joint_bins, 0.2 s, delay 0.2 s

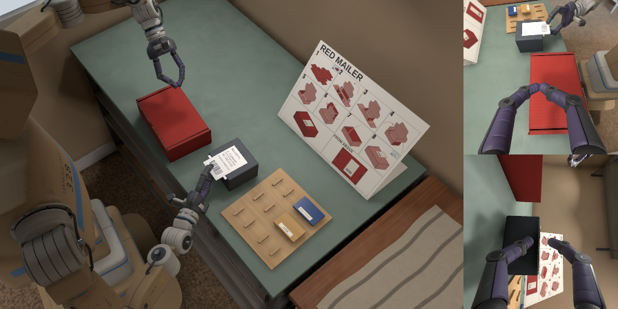R joints 4 25 -39 97 3 7 21, 461 -91 836, 79 62 1, -1 -1 100, 23, tips 0 -21 146, 0 19 146. L joints 88 35 -79 58 -76 33 118, 498 198 931, 1 -70 -72, -100 -1 0, 0, tips 0 5 146, 0 -8 147. Torso joints 452. Base. Camera 186 -701 1985, 27 46 -84, 87 -50 0

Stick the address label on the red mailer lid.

128 128 128 128 128 128 128 30 128 132 128 128 125 128 128 128 128 128 128 128 128 0 128 128 128 128 128 128 128 128 128 128
